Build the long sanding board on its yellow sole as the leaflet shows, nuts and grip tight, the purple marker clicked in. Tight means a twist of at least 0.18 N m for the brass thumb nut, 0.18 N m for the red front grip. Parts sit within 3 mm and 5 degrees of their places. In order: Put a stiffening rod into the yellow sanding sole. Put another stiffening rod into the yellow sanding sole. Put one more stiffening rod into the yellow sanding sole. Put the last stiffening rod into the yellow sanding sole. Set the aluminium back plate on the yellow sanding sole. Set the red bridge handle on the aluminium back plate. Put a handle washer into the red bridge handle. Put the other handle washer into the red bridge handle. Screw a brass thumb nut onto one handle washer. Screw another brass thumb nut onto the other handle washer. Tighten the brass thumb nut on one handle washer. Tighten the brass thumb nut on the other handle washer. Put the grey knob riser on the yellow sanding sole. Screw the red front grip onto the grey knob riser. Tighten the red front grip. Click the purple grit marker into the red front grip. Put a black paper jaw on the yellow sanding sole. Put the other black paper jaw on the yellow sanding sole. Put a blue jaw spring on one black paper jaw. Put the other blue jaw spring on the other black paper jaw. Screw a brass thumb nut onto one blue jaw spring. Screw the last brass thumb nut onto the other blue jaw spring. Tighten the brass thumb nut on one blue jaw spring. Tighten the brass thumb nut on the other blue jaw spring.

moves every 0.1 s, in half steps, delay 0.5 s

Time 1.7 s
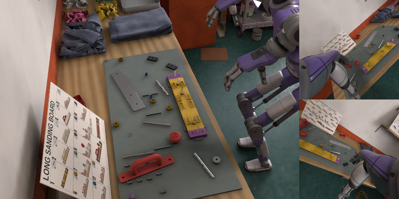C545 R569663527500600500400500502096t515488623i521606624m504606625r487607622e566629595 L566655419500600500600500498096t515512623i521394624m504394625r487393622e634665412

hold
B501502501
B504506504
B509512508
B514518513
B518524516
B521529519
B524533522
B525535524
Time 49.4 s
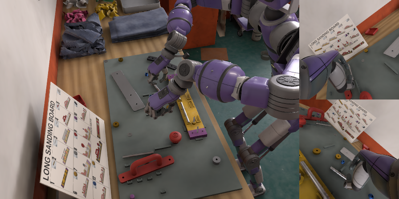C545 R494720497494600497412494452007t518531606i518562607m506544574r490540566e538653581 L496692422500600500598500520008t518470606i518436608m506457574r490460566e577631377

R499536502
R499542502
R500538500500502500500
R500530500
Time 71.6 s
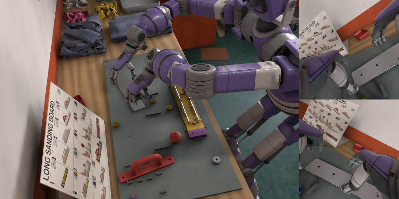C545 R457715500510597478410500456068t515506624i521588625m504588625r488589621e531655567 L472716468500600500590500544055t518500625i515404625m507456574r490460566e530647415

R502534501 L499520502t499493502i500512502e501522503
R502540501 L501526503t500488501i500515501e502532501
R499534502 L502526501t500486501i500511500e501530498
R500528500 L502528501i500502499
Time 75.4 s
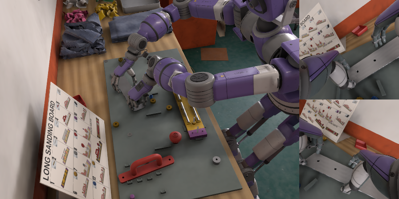C545 R457725500510597478410500457068t515506624i521588625m504588625r488589621e530659566 L472725468500600500590500544025t515481624i515427625m506455565r490458558e530656415

L500482500t501489499i502512498
L501486498t501486498i502514497
L501492498t501483497i502517496
L500496500t501481496i502519495
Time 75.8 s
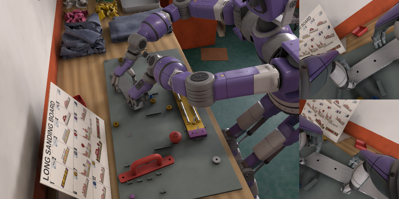C545 R457725500510597478410500457068t515506624i521588625m504588625r488589621e530659566 L472723468500600500590500544025t515482624i515427625m506455563r490457556e530656415

Lt501478495i502522494
Lt501477494i502523493
Rt500504500i500497500m500497500r500497500
Rt500506500i500494500m500495500r500495500
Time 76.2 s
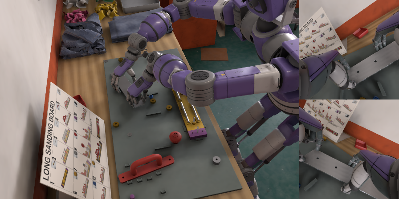C545 R457725500510597478410500457068t515506624i521588625m504588625r488589621e530659566 L472720468500600500590500544025t516482624i516427625m506455563r490457556e530654414

Rm500495500r500495500
Rt500505500i500495500m500495500r500495500
Rt500504500i500495500m500495500r500495500
Rt500499500i500495500m500495500r500495500
Rt500503500i500498500m500499500r500494500
Rt501514499i500494500m500497499r500499500
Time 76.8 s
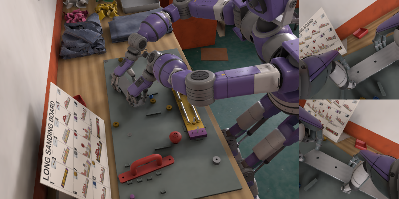C545 R457725500510597478410500457062t515508624i521586625m504586625r488587621e530659566 L472719468500600500590500544025t515482624i515428625m506455563r490457556e530654414

Rt501525497i500490499m500496499r500498500
Rt501527496i499488499m500494499r500497500
Rt501527495i499486498m500492498
hold
hold
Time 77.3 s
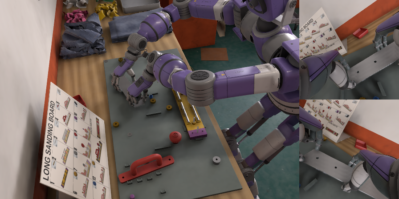C545 R457725500510597478410500457056t515510624i521580625m504581626r488580622e530659566 L472720468500600500590500543025t515482624i515428625m506455563r490457556e530654414

Rr500496499
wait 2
L500500500t502480496i503519495m500500501
Lt501493499i501505499m500501505r500502504
Lt500509501i500488501m500502508r500503507
Lt499515500i499482500m500500506r500501506
Lt499517500i499481500m500500506r500501506
Lt500510499i500491499m500500505r500500504
Lt500503500
hold
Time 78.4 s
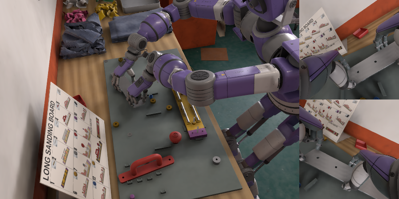C545 R457725500511597478410500457052t515513624i521580625m503581625r487581621e530659566 L472720468500600500590500544025t516482624i516427625m506455564r490457557e530654414

hold
hold
L500492500
L500476500
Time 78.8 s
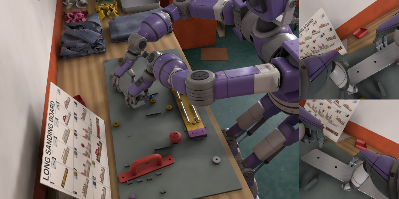C545 R457725500510597478410500457052t515513624i521580625m503580625r487581621e530659566 L472719468500600500590500544049t515497624i515409625m506456572r490460565e530654414

R500494500 L503452497
R500484500 L507428494e500456487
R500470500 L518412489e503444475
R500462500 L537412477e508442459
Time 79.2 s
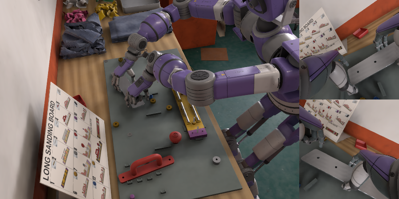C545 R457725500510597478410500457052t515513624i521580625m503580625r487581621e530659566 L472719468500600500590500544049t515497625i515410625m506457574r490459566e530654414

R500466500 L548428467e512458446
R500480500t500526495m501492499 L552452462e513470447
L542478471
L522490486
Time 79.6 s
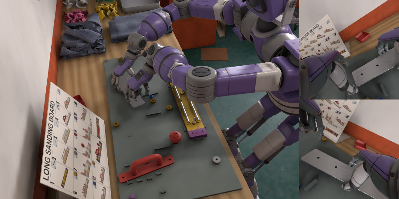C545 R457723500510597478410500457052t515513624i521580625m503580625r487581621e530659566 L473708468499600500590500544048t515497625i515410625m506457574r490459566e530648412

hold
hold
hold
R509496489500494500500 L499500482
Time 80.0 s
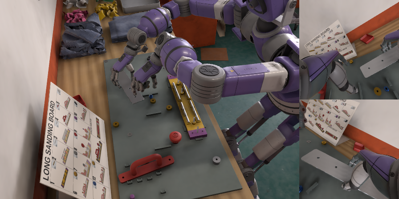C545 R457718500510597478410500457052t515513624i521580625m503580625r487581621e531657567 L483695461499600500590501544048t515497625i515410625m506457574r490459566e532639402

R518496480500488500500 L500500461500502500500
R528494473500478500500 L501500430500504500500
R530492472498470499500 L502498409500508500500e535498415
R531490475497462501500e497500497 L503496392500510500500e547494401
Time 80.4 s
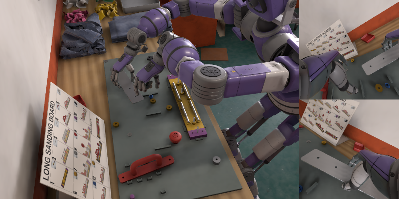C545 R457718500510597478410500457052t515513624i521580625m504580625r487581621e531656567 L484694460500600500590500544048t515497625i515410625m506457574r490459566e533638400

R532490477497458501500 L505494383500514500500e559498399
R530488478500458500500 L503494383500516500500e570498400
R531494481500458500500 L504496381501516498500
R531490481500458500500 L503494383501516498500
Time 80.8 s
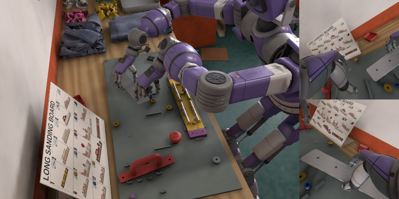C545 R461717496513597480415500447052t515513624i521580625m504580625r487581621e531657567 L484694450500600500591500542048t515497625i515410625m506457574r490459566e535639393

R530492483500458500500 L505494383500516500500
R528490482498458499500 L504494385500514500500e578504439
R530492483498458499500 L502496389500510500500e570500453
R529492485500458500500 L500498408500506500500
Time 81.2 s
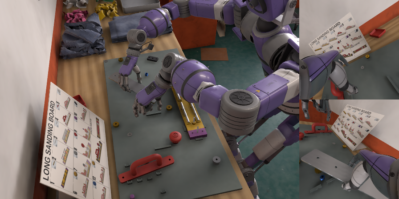C545 R468716491518597484435499424052t515513624i521580625m504580625r487581621e530657566 L485693426499600500595500532048t515497625i515410625m506457574r490459566e547638372

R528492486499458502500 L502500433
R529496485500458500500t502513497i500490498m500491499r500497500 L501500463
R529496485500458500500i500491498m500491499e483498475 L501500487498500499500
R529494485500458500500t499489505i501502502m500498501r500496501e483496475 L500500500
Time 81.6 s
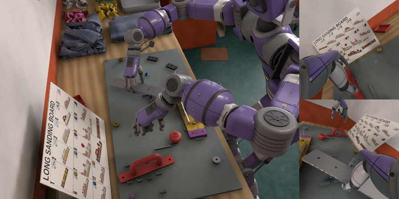C545 R474714488522597489461498408052t514513624i520580625m504581626r487580621e528659563 L486692401500600500598500522048t515497625i515410625m506457574r490459566e564640356

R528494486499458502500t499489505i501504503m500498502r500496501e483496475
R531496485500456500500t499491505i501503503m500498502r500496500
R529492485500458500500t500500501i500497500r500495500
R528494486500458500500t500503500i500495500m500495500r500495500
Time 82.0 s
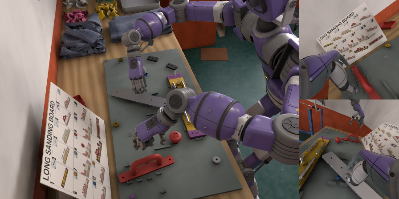C545 R481713485524597496491498400010t516541619i520563623m504569624r488576621e525660559 L487692389500600501598500520048t515497625i515410625m506457574r490459566e573640351

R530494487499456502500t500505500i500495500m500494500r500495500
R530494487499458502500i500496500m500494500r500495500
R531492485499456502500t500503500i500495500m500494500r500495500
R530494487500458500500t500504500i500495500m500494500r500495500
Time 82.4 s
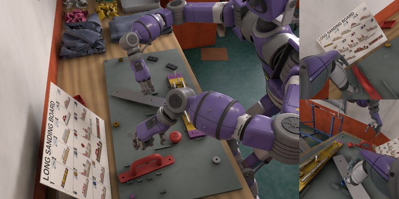C545 R487711482523597503522497403018t515532624i521564626m504565626r488572622e521660553 L487692389500600500598500520048t515497625i515410625m506457574r490459566e573640351

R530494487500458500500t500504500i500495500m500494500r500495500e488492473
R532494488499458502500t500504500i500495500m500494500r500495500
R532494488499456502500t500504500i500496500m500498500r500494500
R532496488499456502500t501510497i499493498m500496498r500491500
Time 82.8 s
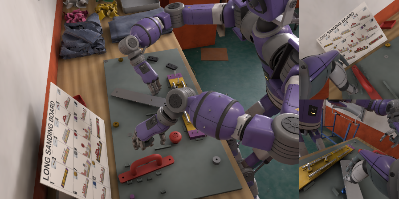C545 R493710480520598509551497414007t515536625i521559625m504559626r488565622e519660547 L487692389500600500598500520048t515497625i515410625m506457574r490459566e573640351

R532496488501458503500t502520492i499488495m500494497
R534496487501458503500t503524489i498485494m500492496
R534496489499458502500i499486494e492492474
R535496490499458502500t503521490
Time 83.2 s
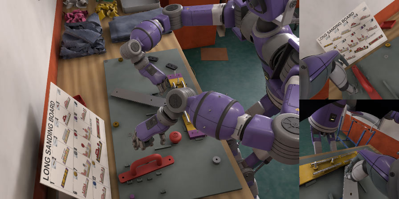C545 R500709477515598514576497435000t515540625i521553626m504552626r488559622e516659542 L487692389500600500598500520048t515497625i515410625m506457574r490459566e573640351

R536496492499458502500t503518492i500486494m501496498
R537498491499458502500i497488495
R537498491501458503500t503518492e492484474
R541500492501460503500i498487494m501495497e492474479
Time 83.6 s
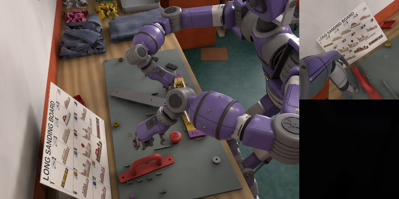C545 R506708475508598517592499461000t514545623i520552626m504549624r488551622e514659536 L487692389500600500598500520048t515497625i515410625m506457574r490459566e573640351

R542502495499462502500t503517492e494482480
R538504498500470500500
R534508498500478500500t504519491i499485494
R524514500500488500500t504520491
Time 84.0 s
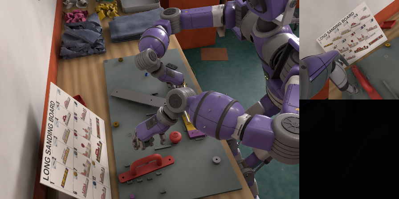C545 R514707473501598518600500491000t514546623i521552626m504549625r488551622e513658531 L487692389500600500598500520048t515497625i515410625m506457574r490459566e573640351

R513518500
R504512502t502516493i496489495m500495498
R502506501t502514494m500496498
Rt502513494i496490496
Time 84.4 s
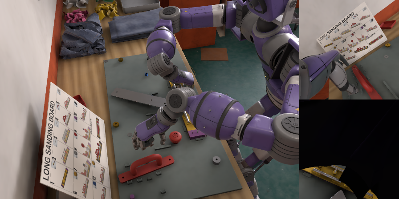C545 R522708472495598518599502516000t514546623i521552626m504549625r488551622e512655527 L487692389500600500598500520048t515497625i515410625m506457574r490459566e573640351

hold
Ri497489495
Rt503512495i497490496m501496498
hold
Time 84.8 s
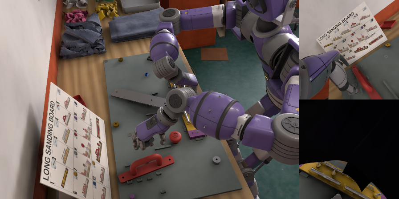C545 R524711473494598518598502520000t514548623i524551626m504549625r488551622e512657527 L487692389500600500598500520048t515497625i515410625m506457574r490459566e573640351

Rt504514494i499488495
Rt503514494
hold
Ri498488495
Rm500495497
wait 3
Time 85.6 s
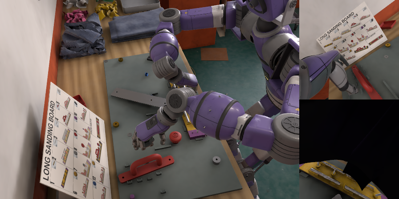C545 R524711472495598518598502519000t514548623i522551626m504550625r488551622e512657527 L487692389500600500598500520048t515497625i515410625m506457574r490459566e573640351

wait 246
R500482500t503513494i498489495m501496498
R499466502500502500500t502501499i499500499m500505501r499509501e498468505
R496456505500510500500t502477503i500520502m499524503r499523502e498452510
R491458509502522501500t501459502i500531500m499533502r500533500e502458525
R482466520504546502500t501462502i500532500m501530500r501525499e508474545
R472474531504566502500t500476499i499520498e517484569
R467482540503580503500m501508498r500507499e525490584
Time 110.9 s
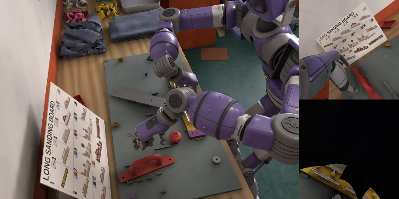C545 R524708472495598518598502519000t513548622i522551626m503550625r488551622e512657527 L487692389500600500598500520048t515497625i515410625m506457574r490459566e573640351

R466488541503582503500e531500587
R466490541502584505500
R467492542504582506500r500501500
R466494546503584508500
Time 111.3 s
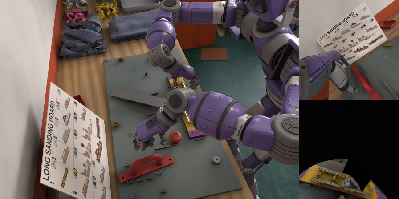C545 R522700476498598520600503495056t515511625i522583626m503582627r487583622e512648532 L487692389500600500598500520048t515497625i515410625m506457574r490459566e573641351

R464496545501582507500
R463496547500584509500e562490577
R466496546500580509500e563490568
R465496548500580509500e564492562
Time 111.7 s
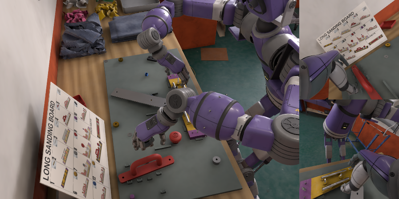C545 R515698484507598520579507439066t515506624i521587625m504588625r487588622e519648550 L487692389500600500598500520048t515497625i515410625m506457574r490459566e573641351

R464500550500580509500e565496556
R463498551501580512500
R462498551500580513500
R461500552499580513500
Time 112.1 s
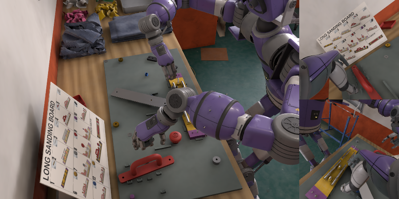C545 R507697494513598515529511405066t515506624i521587625m504588625r487588622e530647567 L486691389500600500598500520048t515497625i515410625m506457574r490459566e573641351

R460500554499576513500
R458500558499574513500
R457500560499572513500
R457500562499564511500
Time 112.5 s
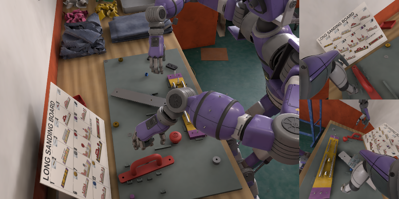C545 R499696504512599508471512405066t515506624i521587625m504588625r487588622e543645579 L487692389500600500598500520048t515497625i515410625m506457574r490459566e573640351

R456500559499552511500
R462502551499534506500
R472502538500518504500
R484502521
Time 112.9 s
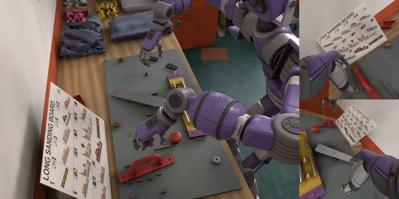C545 R490696515506600502424506435066t515506624i521587625m504588625r487588622e554646586 L487692389500600500598500520048t515497625i515410625m506457574r490459566e573641351

hold
R500500500500500500500
hold
R498498499 L499500502t500498500i500502501
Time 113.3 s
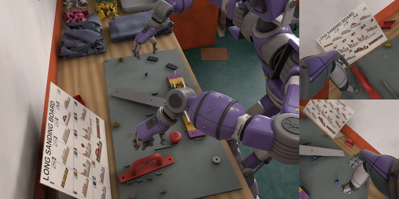C545 R482697526501600500407500463066t515506624i521587625m504588625r487588622e559647588 L487692389500600500598500520048t515497625i515410625m506457574r490459566e573641351

R482496501500502500500 L501500518500504500500t500497500i500506500
R461494504500506500500 L500504538500508500500t501490500i501513500m500500498r500500498
R436486506500516500500e453490478 L500508562500520500500t501499500i500501500m499500500r500500501
R417476508500524500500e440486468 L501514580501534498500t500501500i499496500r500500501
R420476507502520501500e444486468 L500518586501550498500m500500501
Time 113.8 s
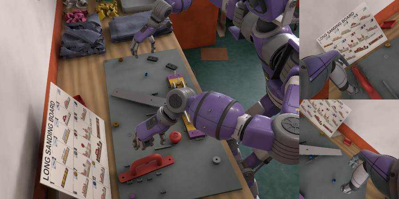C545 R480697528500600500407500464066t515506624i521587625m504588625r487588622e559647588 L487692389500600500598500520048t515497625i515410625m506457574r490459566e573640351

R436484506502514501500e457488474 L500524586503560499500i500497500
R463492505e476492485 L502526582503568497500
Re494500495 L502526578503570497500
L500524577503574497500
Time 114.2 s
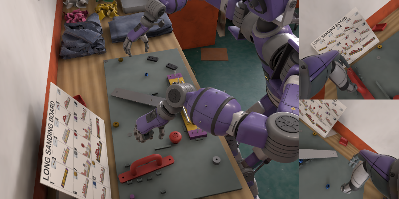C545 R470694529500600500404500472066t515506624i521587625m504588625r487588622e553646585 L487693399501600500600500509039t515491625i515417626m506457573r490460565e570641353

R500500500 L500526572503574497500
L501530571505574498500
L500530572505576498500
L501528571505574498500e448534556
